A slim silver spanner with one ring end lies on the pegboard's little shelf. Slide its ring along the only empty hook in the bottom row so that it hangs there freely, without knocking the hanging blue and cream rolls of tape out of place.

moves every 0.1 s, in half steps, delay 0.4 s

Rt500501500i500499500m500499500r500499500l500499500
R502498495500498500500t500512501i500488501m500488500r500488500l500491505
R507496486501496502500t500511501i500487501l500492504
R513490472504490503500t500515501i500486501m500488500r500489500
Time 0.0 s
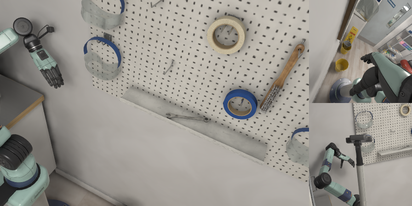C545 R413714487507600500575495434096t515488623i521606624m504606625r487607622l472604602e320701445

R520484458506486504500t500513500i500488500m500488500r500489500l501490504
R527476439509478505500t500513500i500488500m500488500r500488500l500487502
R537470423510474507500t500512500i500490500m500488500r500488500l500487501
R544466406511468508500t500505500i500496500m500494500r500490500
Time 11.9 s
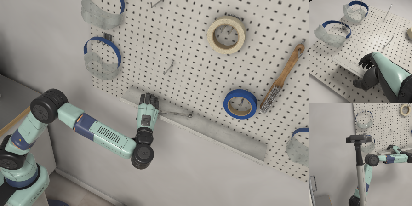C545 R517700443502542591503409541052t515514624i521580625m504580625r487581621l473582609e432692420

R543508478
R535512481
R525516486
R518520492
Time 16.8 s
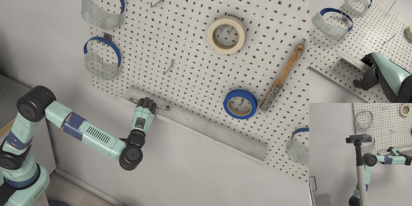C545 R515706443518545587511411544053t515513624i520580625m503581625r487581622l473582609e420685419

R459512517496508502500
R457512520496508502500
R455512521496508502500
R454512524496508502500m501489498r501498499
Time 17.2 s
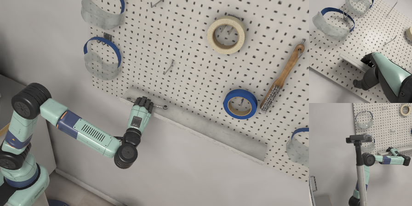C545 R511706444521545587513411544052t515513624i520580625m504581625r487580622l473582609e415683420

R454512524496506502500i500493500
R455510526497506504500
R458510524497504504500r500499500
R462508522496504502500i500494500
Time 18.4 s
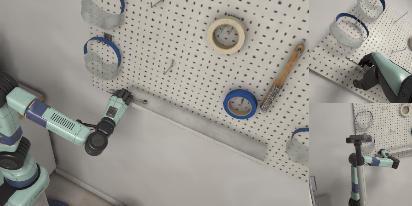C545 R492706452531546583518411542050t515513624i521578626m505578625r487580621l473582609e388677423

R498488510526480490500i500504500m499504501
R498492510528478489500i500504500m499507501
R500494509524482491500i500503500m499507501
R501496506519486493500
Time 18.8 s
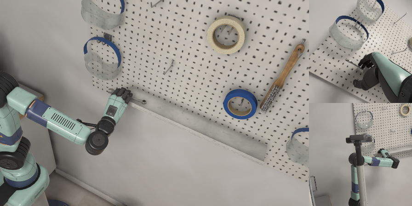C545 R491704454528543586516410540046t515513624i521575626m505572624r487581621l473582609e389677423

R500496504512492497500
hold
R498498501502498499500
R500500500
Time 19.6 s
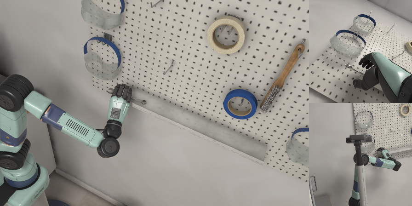C545 R490701456516521597503402521052t515513624i521580626m504580625r487581621l473582609e401679423

Ri500495500m500495500l500494500
Rt500504500i500494500m500495500r500495500l500494500
Rt500504500i500494500m500495500r500495500l500494500
Ri500494500m500495500l500495500
Rt500504500i500494500m500495500r500495500l500495500
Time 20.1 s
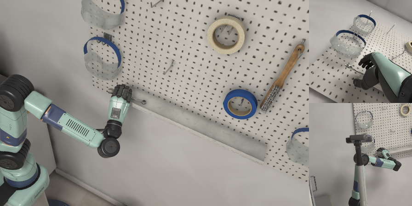C545 R490701456516521597503402521045t515517624i521577626m504577625r487577621l472578609e401679422

Rt500504500i500494500m500495500r500496500l500495500
Rt500504500i500494500m500495500r500496500l500495500
Rt500504500i500494500m500495500r500496500l500495500
Rt500504500i500494500m500495500r500496500l500495500
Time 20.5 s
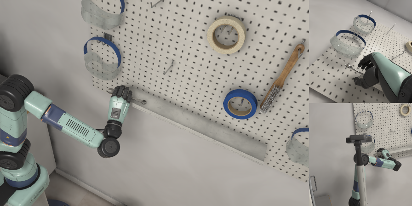C545 R490701456516521597503402521034t515522624i521570626m504571625r487572621l472571609e401679422

Rt500505500i500494500m500495500r500496500l500495500
Rt500505500i500494500m500495500r500496500l500495500
Rt500505500i500494500m500495500r500496500l500495500
Rt500505500i500493500m500495500r500496500l500495500
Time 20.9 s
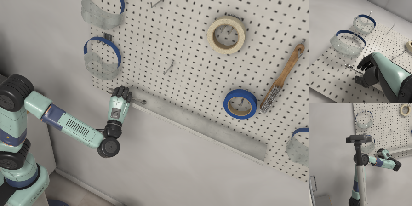C545 R490701456516521597503402521023t515526624i521563626m504565625r487567621l472566609e401679422

Rt499505500m500495500r500495500l500495500
Rt499505500i500497499m500495500r500495500l500495500
Rt500505500m500495500r500495500
Rt501510497i499492497m500498499r500489500l501494500
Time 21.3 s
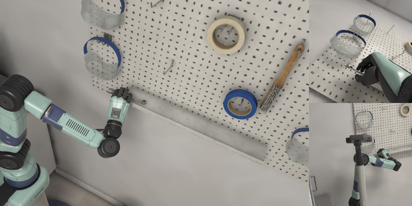C545 R490701456516521597503402521011t516531624i521556626m504559625r487562621l472559609e401679422

Rt502521491i499487495m501496497l501498500
Rt504531484i498482492m501494495r501491498l501498499
Rt504535481i497480490m501493495l501497499
Rt504537480i496479489m500493496r502492496l501498499
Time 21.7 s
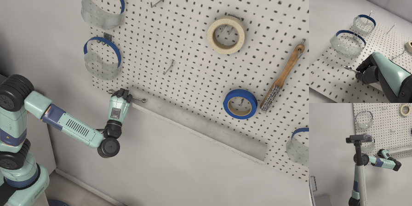C545 R490701456516521597503402520003t515535625i521551626m504554626r487556621l472554609e401679422

Rt504536480i497475487
Rl501498499
R500496500496500497500
R499490498494500492500
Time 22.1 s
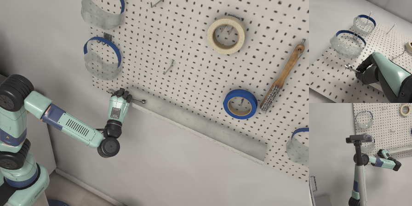C545 R490700456516520597503402520000t516538623i522551626m504552624r487551622l472552609e401679423

R498484496491500485500
R498478490491500480500
R493476481491500480500
R487476467490500483500t502535481i497473486m501495498
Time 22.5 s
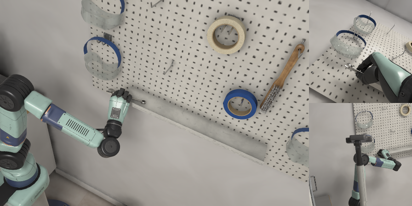C545 R490700456516521597502402521000t516538623i521551626m504552624r486550622l472551609e401679423

R480478452491502486500
R478478444488506488500t501532483i497474487m501496498r501497499
R484476443481512489500t499525488i497479490m500498499r501498499
R496472444471520485500t500528486i497477489m500497498r501497498
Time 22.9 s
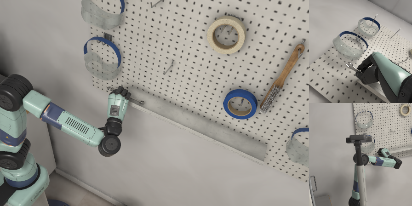C545 R489698455518524595492404526000t518539623i521552626m504551623r487547621l473550608e400679422

R505466449462528480500t501531483i496475487m500496497r501495498
R513464452455532475500t501535480i496473486m500494497r501495497
R515462457450536473500t501535481
R518462458448536474500m500495498r501495497
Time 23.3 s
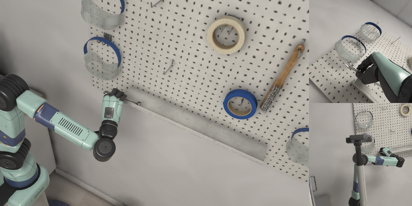C545 R486694445524531592485407535000t517539623i522552626m505551624r487548622l473550608e397678422

R518460458448534474500t501534481
R523460459446530474500
R525460459444526475500
R528460460441524479500
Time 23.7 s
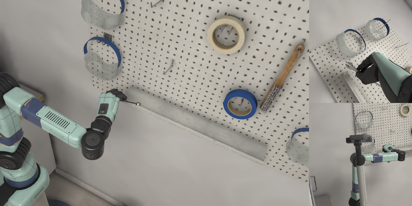C545 R489688436546548574482423561000t517539623i521552626m504551624r487548621l473550608e389677422

R528460460441524479500
R529462462441522477500
R531462463440516475500
R538462467439510473500
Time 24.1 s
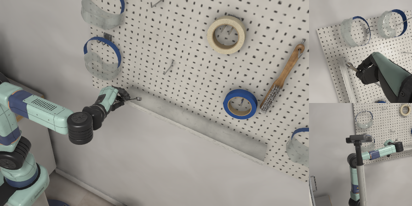C545 R494681427568559544486452587000t517539623i521552626m504551624r487548621l473550608e383676422

R543462469440506471500
R546464470440504471500
R548464471440500471500
R550464470440500471500
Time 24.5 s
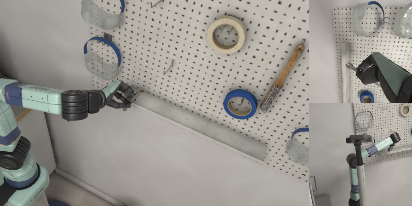C545 R500674418580559510495490599000t517539623i521552626m504551624r487548621l473550608e382676422

R550464470439498469500t500534481i497472485m501496498r502495497
R547466473440500471500
R546470476443500472500
R543476484447500472500
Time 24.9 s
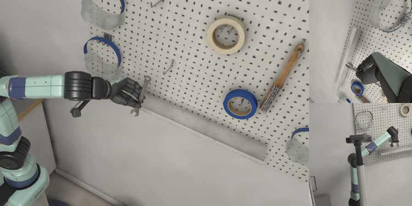C545 R509666411590542488499530596000t517539623i521552626m504551624r487548621l473550608e386677423

R539486499452502474500
R534496515461504478500
R525502526472506482500
R517506527481504487500
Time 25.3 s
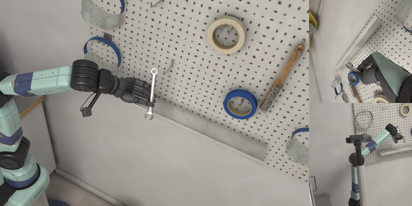C545 R519659406596517477508563577000t517539623i521552626m504551624r488548621l473550608e389677423

R511506524487504491500
R508506516t499533482r501495497
hold
hold
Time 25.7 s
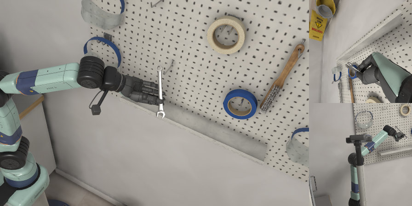C545 R525657407596496473520579558000t517539623i521552626m505551624r488548621l473550608e387677424

hold
hold
hold
hold
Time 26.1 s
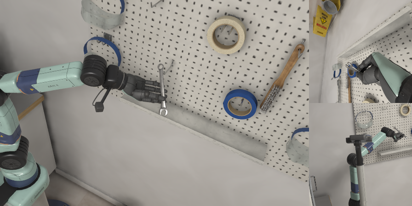C545 R527657410595490472524582553000t516539623i521552626m505551624r488548621l473550608e386677424

R500500500498502501500
R500504500494504501500
R504506503490506502500
R504508503489510505500i497472485m500497499r501495497
R504510505489510505500
R504510505489510505500
R504512505490508502500
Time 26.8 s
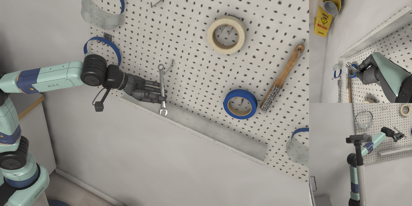C545 R527658410595490471524582551000t516539623i521552626m505551624r488549621l473550608e386677424

R503514507
R503516505498502501500
R503518507
R504520509504502500500
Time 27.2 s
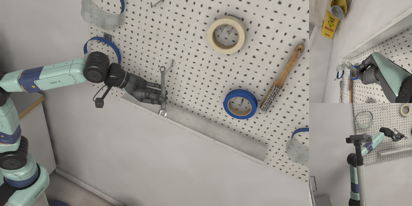C545 R528659411594490466525587544000t516539623i521552626m504552624r488549621l473550608e387677424

R502524514510502498500
R503526516515504495500
R503528516520504495500
R502526519522504494500r500496497l501499500
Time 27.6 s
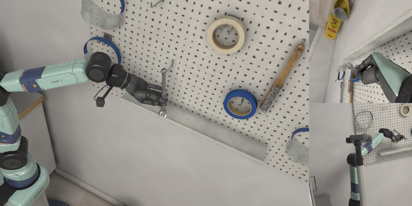C545 R528662412593490464525588541000t516539623i521552626m504552624r488549621l473550608e386677424

R502524519524502495500
R503522521526502494500
R503522521526502494500
R502520523526502494500
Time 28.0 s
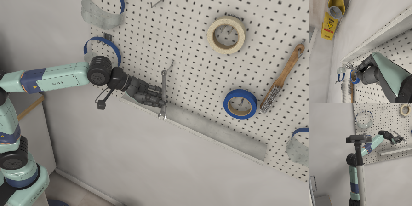C545 R529667414592491461528583548000t516539623i521552626m504552624r488549621l473550608e385676424

R502520523527502496500
R505516524528502498500
R503514525528500498500t499532483r501496498
R504514527526500499500
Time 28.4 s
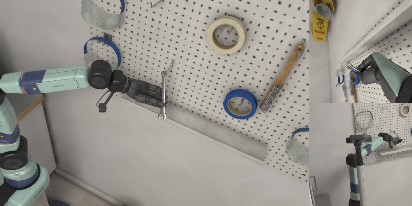C545 R529671418591494459532574560000t516539623i521552626m504552624r487549620l473550609e383676424

R502512528527498501500
R504512531528496502500
R502510532529492504500
R502510532530490508500
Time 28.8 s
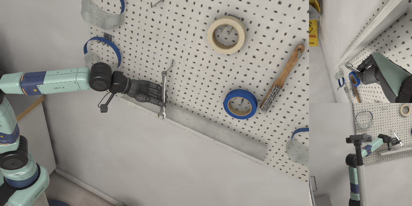C545 R530675422590500457534561572000t516539623i521552626m504552624r487549620l473550609e382676423

R500508533533488509500
R501506535533488509500
R499506536533488509500
R499506536530488508500r501497498l501498499
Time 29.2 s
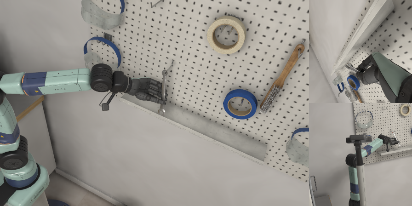C545 R530678428591509460531548582000t516539623i521552626m504552624r488549620l473550609e383676423

R499504536530488508500
R499504531525488506500
R499502522520492504500
R499502512
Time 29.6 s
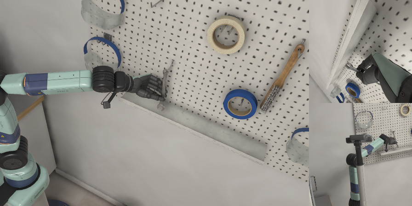C545 R530680435593522470522531592000t516539623i521552626m504552624r488549620l473550609e385676424

R501502506505498502500i496471485m500497499r500498499
hold
hold
hold
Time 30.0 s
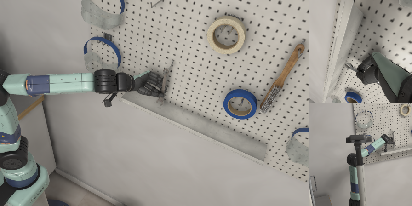C545 R530681441593530481515516598000t516539623i521552626m504552624r488550620l474549608e386677424

Rt499517493i498486494m500499499r500499499l501499500
Rt500501500i500501500m501500500r500499500l500499500
Rt500498500i500503500m500502500r500502500l499502500
Rt500496500i500505501m500504500r500504500l499503500
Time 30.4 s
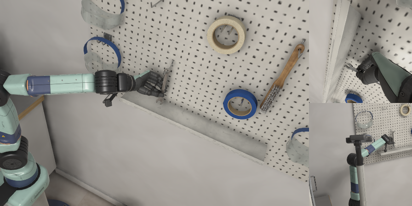C545 R530681442593531483514513598000t516539623i522552626m504552625r488550620l473549608e386677424

Rt499490500i500514499m499510500r500514501l500515500
Rt499487500i499515498m500513500r500511500l500517500
Rt499493501i499510499r500510501
Ri499503500r500506500l500508500
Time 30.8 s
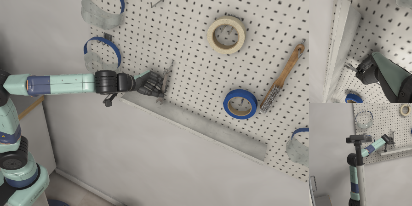C545 R530681442593531483514514598002t516537624i522554626m505553625r488551621l473549609e386677424

Rr500504501
Rm500500501
R497500499
R494498501
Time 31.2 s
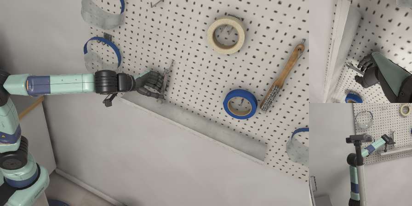C545 R530681442593531483514514598026t515526624i521568625m504565625r488563621l473566609e386677424

R486496502
R475492503
R462488500
R450486492
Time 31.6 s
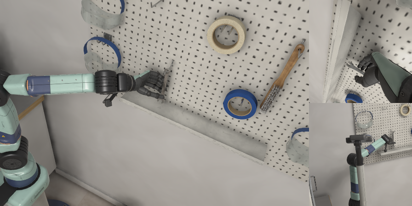C545 R530681442593531483514514598025t515527625i521567626m504566625r487567622l473569609e386677424

R437484479
R428482463
R421484444
R419488430
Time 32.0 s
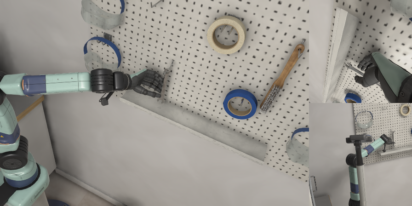C545 R526680442593531483514514598025t515527625i521567626m504566626r487567622l473569609e382676423

R424488423
R432490426
R446492437
R462496452
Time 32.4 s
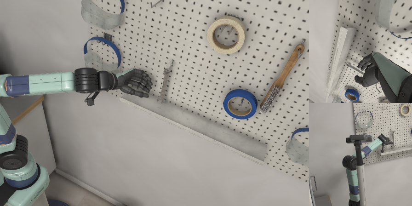C545 R513677436593531483514514598025t515527625i521567626m504566626r487567622l473569609e370677420

R478498473
R491500486
hold
hold
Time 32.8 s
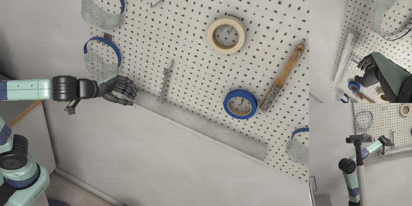C545 R500675423594531483514513598025t515527625i521567626m504566626r487567622l473569609e359679417

hold
hold
hold
hold
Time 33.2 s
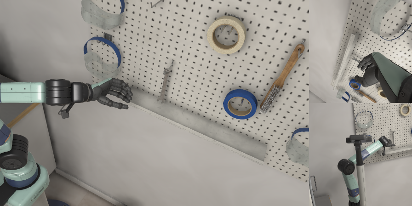C545 R497675419593531483514514598025t515527625i521567626m504566626r487567622l473569609e357679417

hold
hold
hold
hold
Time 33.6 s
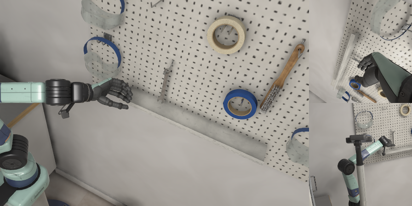C545 R497675419593531483514514598025t515527625i521567626m504566626r487567622l473569609e357679417

hold
hold
hold
hold
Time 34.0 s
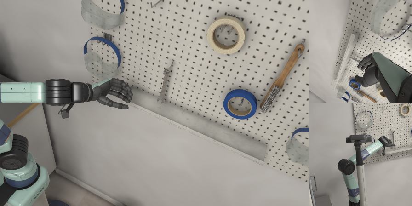C545 R497675419593531483514514598025t515527625i521567626m504566626r487567622l473569609e357679417

done
